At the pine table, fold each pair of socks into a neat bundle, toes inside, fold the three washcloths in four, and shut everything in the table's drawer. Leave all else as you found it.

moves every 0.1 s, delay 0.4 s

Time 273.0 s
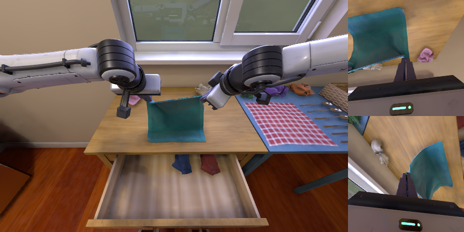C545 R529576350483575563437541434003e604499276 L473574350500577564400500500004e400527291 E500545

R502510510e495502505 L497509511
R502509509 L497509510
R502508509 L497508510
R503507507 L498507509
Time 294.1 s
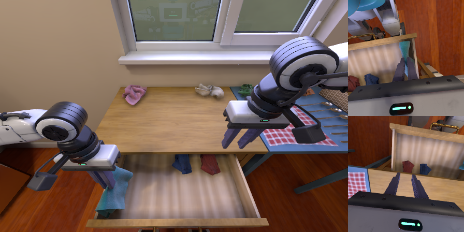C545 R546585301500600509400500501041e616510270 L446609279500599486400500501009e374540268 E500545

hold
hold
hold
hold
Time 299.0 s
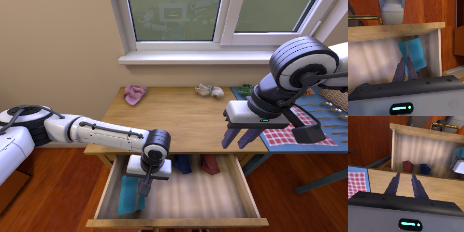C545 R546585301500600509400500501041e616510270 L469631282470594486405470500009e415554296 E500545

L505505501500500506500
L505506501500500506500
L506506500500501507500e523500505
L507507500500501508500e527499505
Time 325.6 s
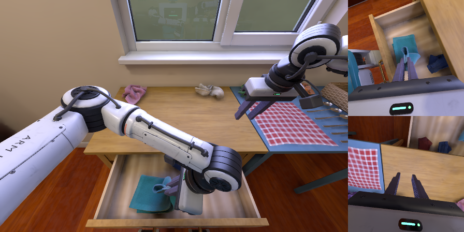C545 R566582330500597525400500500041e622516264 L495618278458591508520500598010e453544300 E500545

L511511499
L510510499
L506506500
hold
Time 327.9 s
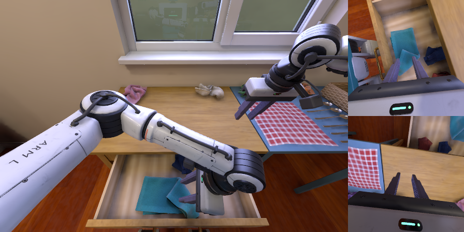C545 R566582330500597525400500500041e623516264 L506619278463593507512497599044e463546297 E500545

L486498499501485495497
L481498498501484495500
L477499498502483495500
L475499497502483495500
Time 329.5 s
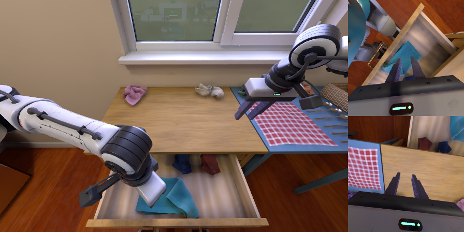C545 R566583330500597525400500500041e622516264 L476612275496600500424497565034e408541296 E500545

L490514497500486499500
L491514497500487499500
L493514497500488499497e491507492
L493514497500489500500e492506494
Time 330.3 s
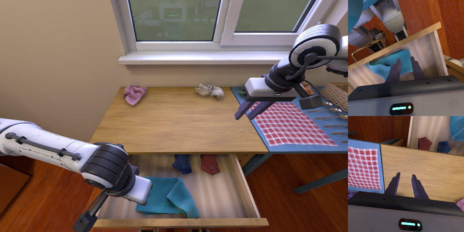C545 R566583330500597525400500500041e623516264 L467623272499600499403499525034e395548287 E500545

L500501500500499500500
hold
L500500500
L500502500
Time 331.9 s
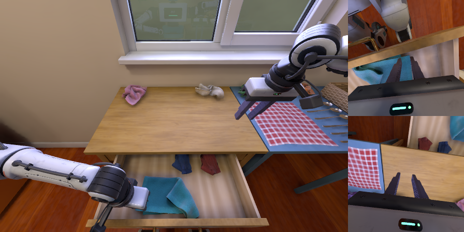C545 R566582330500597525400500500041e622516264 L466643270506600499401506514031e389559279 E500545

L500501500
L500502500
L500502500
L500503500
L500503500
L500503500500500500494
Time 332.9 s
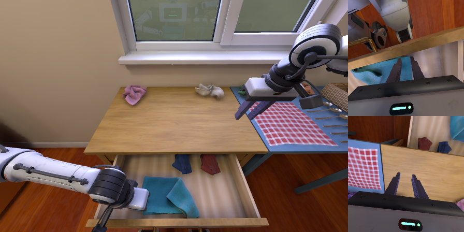C545 R566582330500597526400500500041e623516264 L466645270507600499401507514031e388561278 E500545

hold
L498503500500500501494
L498502500
L498502500500500501495
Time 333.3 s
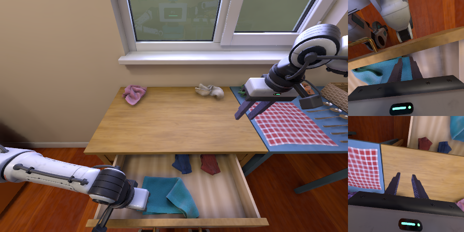C545 R566583330500597525400500500041e622516264 L466645270507600499401507514025e388561278 E500545

hold
L499503500500500500494
hold
L498502500500500501497
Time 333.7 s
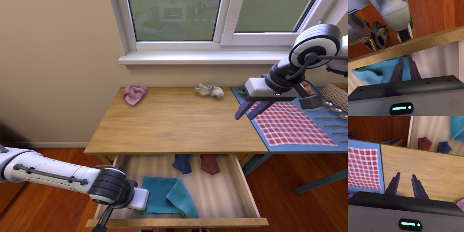C545 R566582330500597525400500500041e622516264 L466645270507600499401507514015e388561278 E500545

hold
L498503500
hold
hold
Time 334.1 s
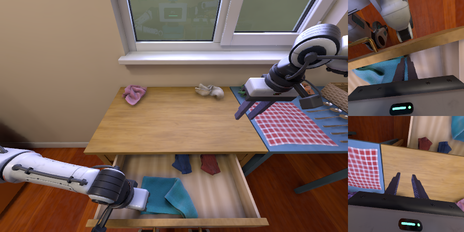C545 R566582330500597526400500500041e622516264 L466645270508600499401508515006e388561278 E500545

L498503500500499501490
hold
hold
hold
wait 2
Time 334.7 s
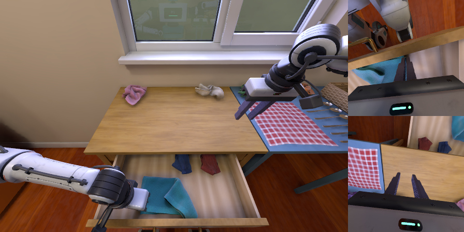C545 R566582330500597526400500500041e622516264 L466645270508600499401508514004e388561278 E500545

hold
R498500500499499499500 L500494500499502502500
R496500500498499499504 L502485501498503503500
R495499500498499500500 L505478502498504503500
R495499500498499500507 L506474502499504502500
R495499500497499500500 L505472503499504503500
R493500500497499500500 L505471503498505503500
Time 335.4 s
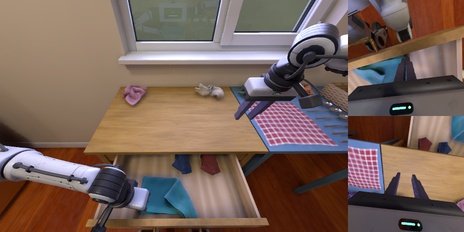C545 R565582330500597524400501500041e622516264 L466643270506600499401506516004e388560279 E500545

R493500501498498500500 L505469504498506503500
R493499501500498500500 L504467505499507503500e510478513
R492498502504497501500 L504465506500510501500e510475510
R491498503509496501503 L504463506501512500500
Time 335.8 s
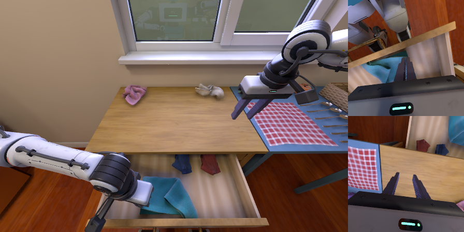C545 R563582330500598521400501498048e620515267 L468631272502600496402503522004e393555284 E500545

R491497504511496502500 L504461507501513500500
R490497504511495502500 L504460508501514500500
R490498505511495501500 L504459509501515500500
R490498505511495501500 L504459510501515500500
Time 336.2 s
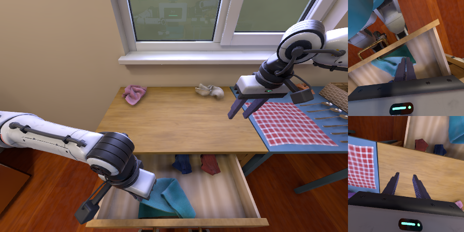C545 R559582331499597524400500494048e619514269 L470616274499600495406501534004e397546289 E500545

R489497504512495502500 L504458511501515500500
R489497504512495502500 L503457512501516500500
R489497504512495502500 L502456513501516500500
R489497504512495502500 L501456514502516500500e504476498
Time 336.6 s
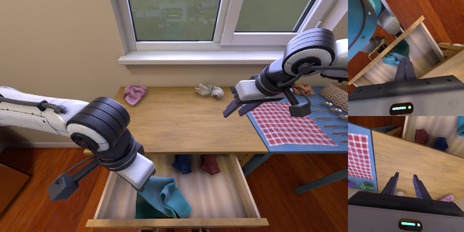C545 R555581333495592540401500487051e621516266 L472597278499600498416500554004e399535291 E500545

R489497503510494503500 L501455515503516500500e502466493
R489497503509492503500 L500454516504517501500e501459489
R489497503509491503500 L500451518505517501500e502461487
R489497502508491504500 L500450520506517501500e502461484
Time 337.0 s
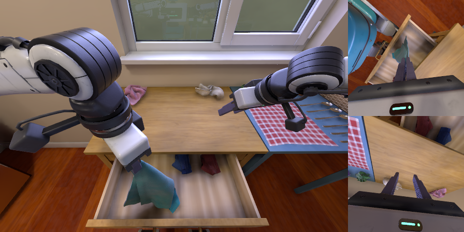C545 R550579335489583555402500479051e624518263 L473578283499600499431500572004e401526291 E500545

R489497502508491504500 L499450522506517501500e501460480
R488496502509491503500 L499452523506518501500e502463479
R489497502508492503500 L499457525506518501500e503471481
R490497502508492504500 L500462527506517501500e505480487
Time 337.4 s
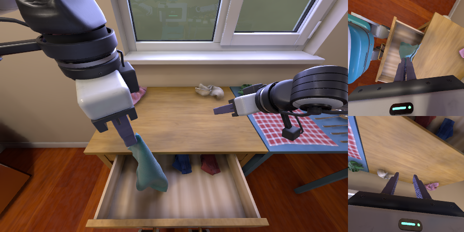C545 R545578336478573564405500468051e627522260 L473556290499600506451494587004e401509287 E500545

R491497502507492504500 L500471528506516501500e505487493
R491497501506492503500 L501479529507514501500e505489494
R491498501505493502500 L501485531507511502500e507492497
R492499501503494502500 L501487533506508502500e510496502
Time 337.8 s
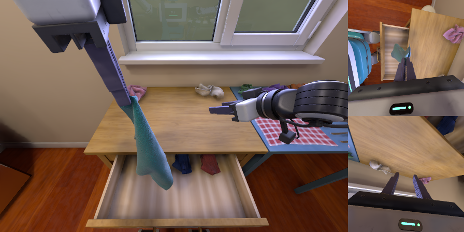C545 R540576337466564569410500455051e629526256 L473536301501599514476486596004e403494279 E500545

R493499501502495501500 L503490535506506502500
R493499500501495501500 L504491537506505503500
R493499500501495501500 L505492538506505503500
R494498500501495501500 L505493538506505502500
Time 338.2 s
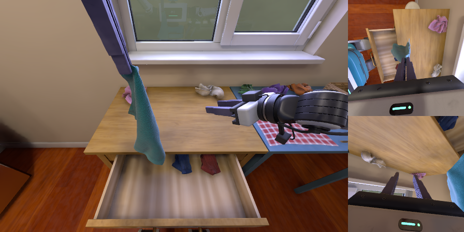C545 R536575338455556570416501445051e631528253 L474527314502597523495478597004e406489276 E500545

R494499500501495501500 L506494538506505502500e516499507
R495499500502496501500 L506494539506505502500e518499506
R496499500501496501500 L507495538506504502500e519501507
R496499500501496501500 L506496537505504502500e519502507
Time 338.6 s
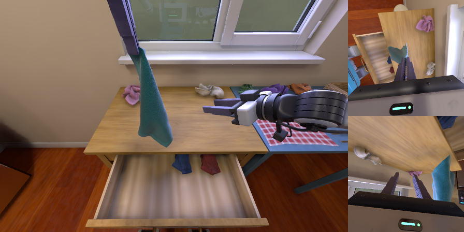C545 R533574338449554567421501439051e631529253 L475523330500595530504470595004e412489280 E500545

R496499500501496501500 L506496535505504502500
R496500500501497501500 L506498533505504501500
R496499500501497501500 L506499531505503501500
R497499500501497501500 L505499527504503501500
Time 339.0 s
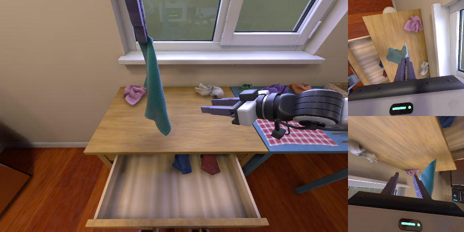C545 R531574338444552565425501434051e631529253 L478521347500593536511464593004e421489283 E500545

L503499516
R500500500
hold
hold
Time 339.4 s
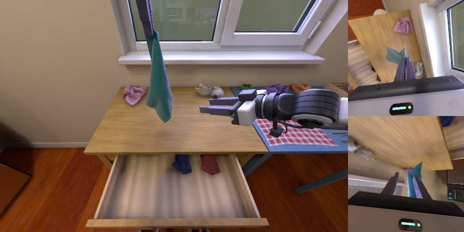C545 R529574338440550562428500430051e631529253 L480520361500591542517459590004e430491286 E500545

hold
hold
hold
hold
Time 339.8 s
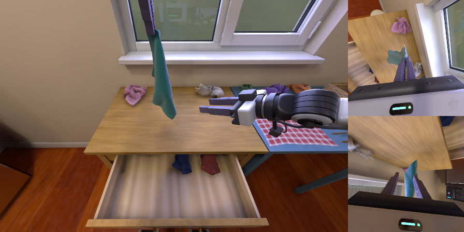C545 R529574338439549562429501430051e631529253 L481520364500590543518458589004e433492288 E500545

hold
hold
hold
hold
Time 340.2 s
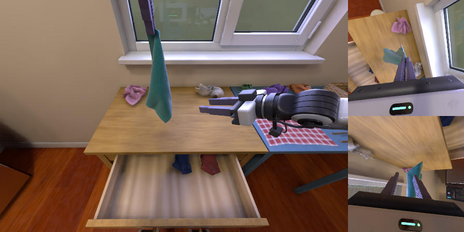C545 R529574338439549562429501430051e631529253 L481520364500590543518458589004e433492287 E500545

hold
hold
hold
hold
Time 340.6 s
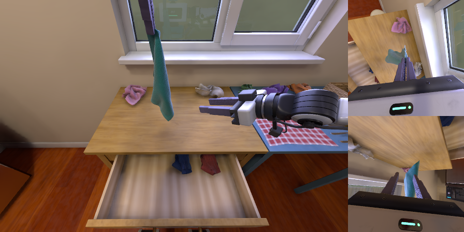C545 R529574338439549562429501430051e631529253 L481520364500590543518458589004e433492287 E500545

hold
hold
hold
hold
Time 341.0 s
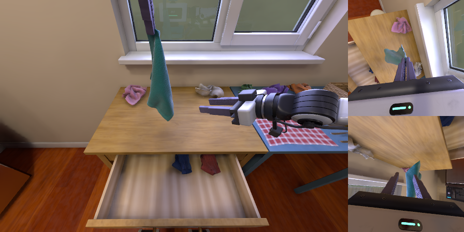C545 R529574338439549562429501430051e631529253 L481520364500590543518458589004e433492287 E500545

hold
hold
hold
hold
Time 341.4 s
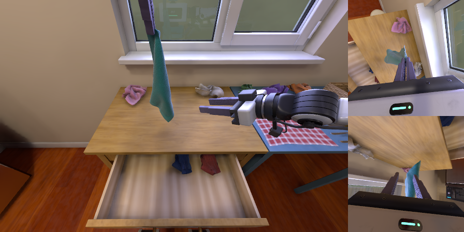C545 R529574338439549562429501430051e631529253 L481520364500590543518458589004e433492287 E500545

hold
hold
hold
hold
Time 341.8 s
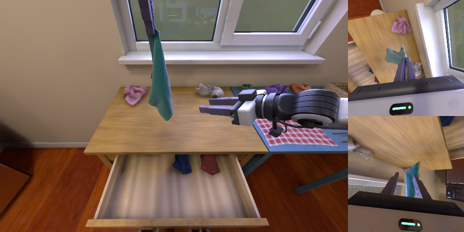C545 R529574338439549562429501430051e631529253 L481520364500590543518458589004e433492287 E500545

hold
hold
hold
hold
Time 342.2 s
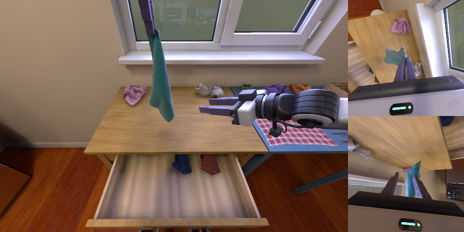C545 R529574338439549562429501430051e631529253 L481520364500590543518458589004e433492287 E500545

hold
hold
hold
hold
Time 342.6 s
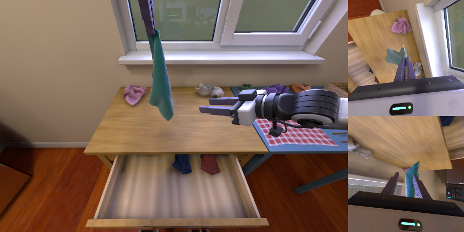C545 R529574338439549562429501430051e631529253 L481520364500590543518458589004e433492287 E500545

hold
hold
hold
hold
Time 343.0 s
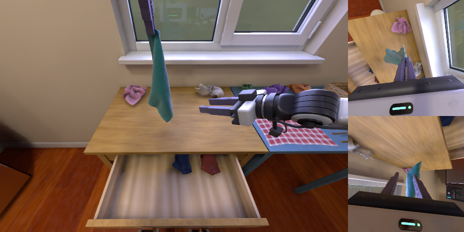C545 R529574338439549562429501430051e631529253 L481520364500590543518458589004e433492287 E500545

hold
hold
hold
hold
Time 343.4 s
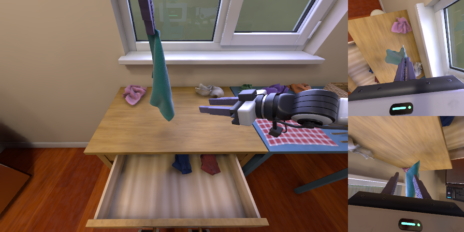C545 R529574338439549562429501430051e631529253 L481520364500590543518458589004e433492287 E500545

hold
hold
hold
hold
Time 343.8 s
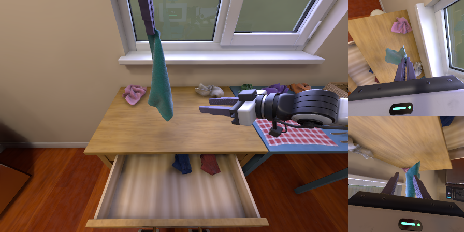C545 R529574338439549562429501430051e631529253 L481520364500590543518458589004e433492287 E500545

hold
hold
hold
hold
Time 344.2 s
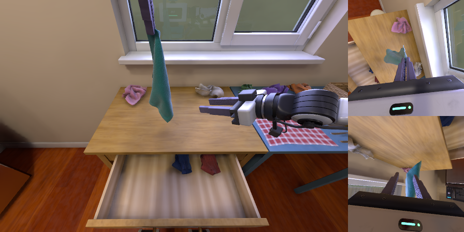C545 R529574338439549562429501430051e631529253 L481520364500590543518458589004e433492287 E500545

hold
hold
hold
hold
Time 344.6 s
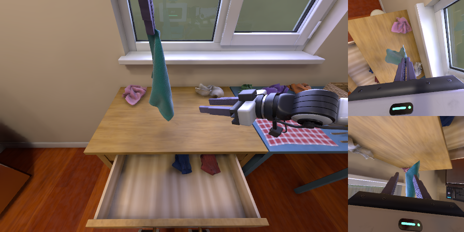C545 R529574338439549562429501430051e631529253 L481520364500590543518458589004e433492287 E500545

hold
hold
hold
hold
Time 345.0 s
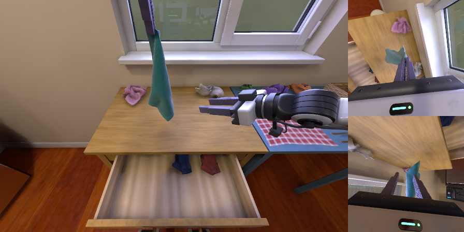C545 R529574338439549562429501430051e631529253 L481520364500590543518458589004e433492287 E500545

hold
hold
hold
hold
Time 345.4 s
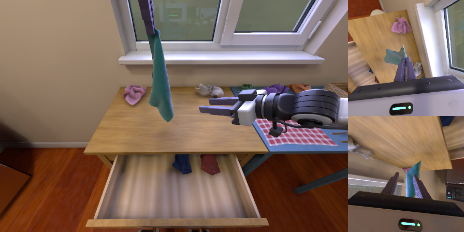C545 R529574338439549562429501430051e631529253 L481520364500590543518458589004e433492287 E500545

hold
hold
hold
hold
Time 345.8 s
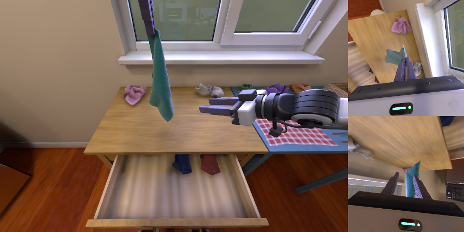C545 R529574338439549562429501430051e631529253 L481520364500590543518458589004e433492287 E500545

hold
L501500500501502501500
L501500500501503502500
L500499501501504502500
L500499501501506502500
L500499501501507503500
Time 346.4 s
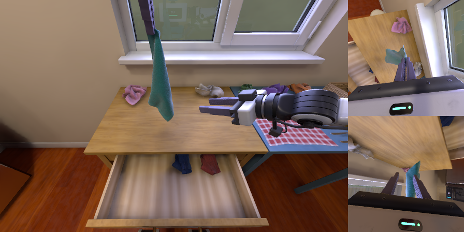C545 R529574338439549562429501430051e631529253 L481520364500590543518458589004e433492287 E500545

L500499501502508504500
L501499500502509504500
L501499500502509504500
L501499501502510504500
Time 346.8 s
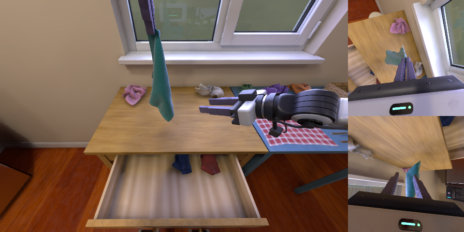C545 R529574338439549562429501430051e631529253 L481520364500590544524457587004e432492287 E500545

L501499501502511505500
L501499501502512505500e496498498
L501499501502513505500
L501499500502513506500
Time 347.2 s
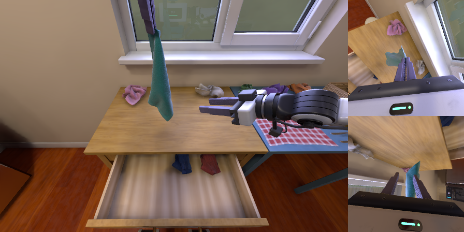C545 R529574338439549562429501430051e631529253 L481519364501588547538457582004e431492287 E500545

L501499500502513506500
L501499501503514506500
L501499501503514506500
L501499500503514506500
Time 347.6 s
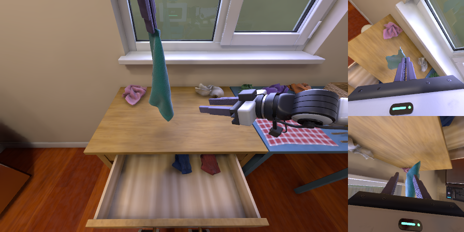C545 R529574338439549562429501430051e631529253 L482519365503587549555458572004e428491287 E500545

L501499500503515506500
L501499501503515507500
L501500501502515507500
L501500500503515506500e492499498
